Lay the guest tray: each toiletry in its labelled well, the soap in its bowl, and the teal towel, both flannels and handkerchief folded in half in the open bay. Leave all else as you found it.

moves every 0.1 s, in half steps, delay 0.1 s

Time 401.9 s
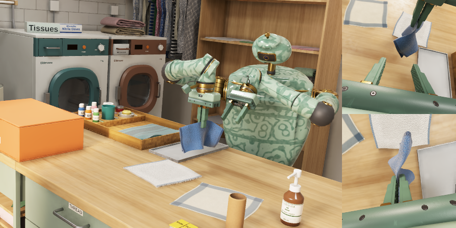C513 R537600633500600500426500567005e508559698 L566596652453571448425500567055e647580643

hold
hold
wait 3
L502494492498510500500
L502490482498518500500
L502490474500526500500
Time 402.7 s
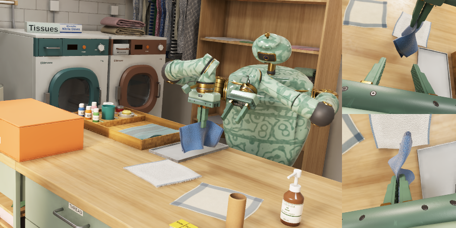C513 R537600634500600500426500567005e508559698 L566596652452571448427500568055e648581642

L502490472500532500500
L500490474500536500500
L498490474498536502500e520552500
L492492478498536502500e512546504
L490496480498536500500e508536506
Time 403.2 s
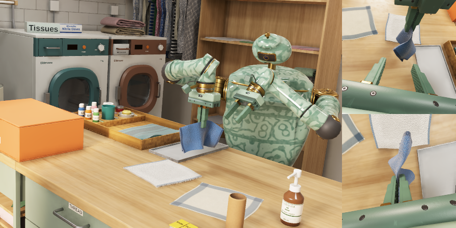C513 R537600633500600500426500567005e508559698 L566594644439571464450500586055e655593641

L488496484498534500500e502528506
L486498488500532500500
L482502490500524500500
L480508490500512500500
L478514492
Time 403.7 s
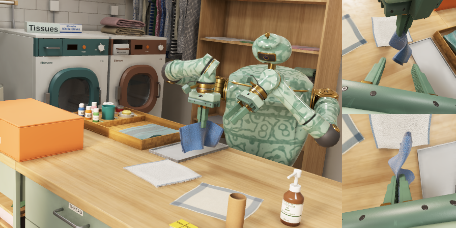C513 R537600633500600500426500567005e508559698 L562594640431571484477500597055e654601643

L474522492
L470532494498500500500
L468536498
L474530500
L480522502500500502500
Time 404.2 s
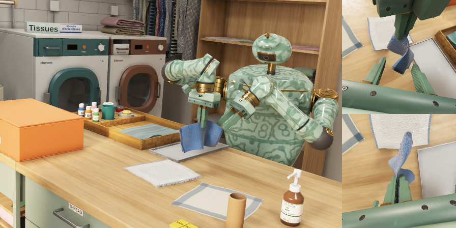C513 R537600633500600500426500567005e508559698 L555601638431571484478501598055e650604645

L490512502
L496504502
hold
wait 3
L502498502
L502496502
